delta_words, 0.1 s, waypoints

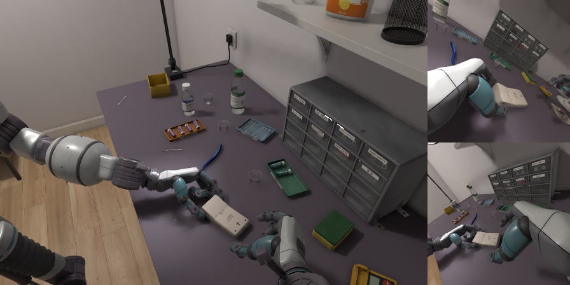R 65 586 367, -58 62 53, 67 1 74, 53, tips 22 8 153, 22 108 155, 8 54 93. L -34 683 523, 66 44 -61, -67 -1 -74, 36, tips 21 -19 153, 21 -96 154, 9 -55 79. Camera 703, -2 65 76, 100 3 0

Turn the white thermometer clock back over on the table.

R down 1 near 1 tipaway 0 close 1t500499500i501500500m500500500 L up 59 tipaway 11 cw 10 tipleft 8 close 16t503461491i506538490m500501501
